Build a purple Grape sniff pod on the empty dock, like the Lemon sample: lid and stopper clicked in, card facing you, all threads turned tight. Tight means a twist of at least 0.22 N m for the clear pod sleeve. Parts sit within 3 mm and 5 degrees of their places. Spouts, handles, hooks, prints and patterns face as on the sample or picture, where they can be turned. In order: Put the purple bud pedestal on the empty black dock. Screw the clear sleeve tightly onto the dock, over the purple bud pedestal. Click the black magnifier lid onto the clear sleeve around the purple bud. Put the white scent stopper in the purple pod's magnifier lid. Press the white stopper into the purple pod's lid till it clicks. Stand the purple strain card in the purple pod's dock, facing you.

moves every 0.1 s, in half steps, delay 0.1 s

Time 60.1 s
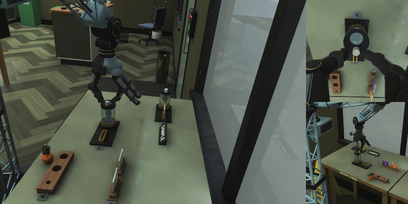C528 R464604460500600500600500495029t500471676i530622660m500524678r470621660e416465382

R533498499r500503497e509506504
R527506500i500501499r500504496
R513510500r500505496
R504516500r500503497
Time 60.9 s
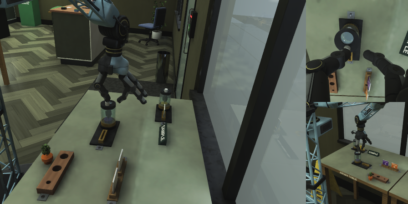C528 R470604460499600500600501495026t500475675i530624657m500524678r470624657e419465384

Rt500498502
hold
Rt500496504
hold
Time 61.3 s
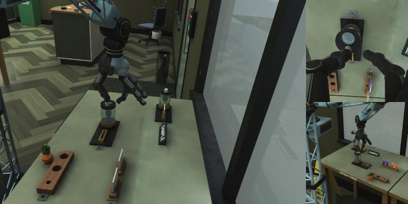C528 R470605460497600500600503495024t500476673i530624657m500524678r470624657e420466384

Rt500495505
hold
Rt500495505
R505520497t500494505e491520491
R504504495t500494505e486506489
R508484480e474488484
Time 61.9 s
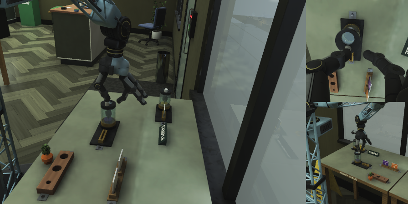C528 R470604460497600500600503495026t500475675i530624657m500524678r470624657e420466384

R510470457t500495503e463472481
R516476425500502491500t500500499e447472471
R521500400t500503497e443488466
R525518386499502494500t500504497e445504467
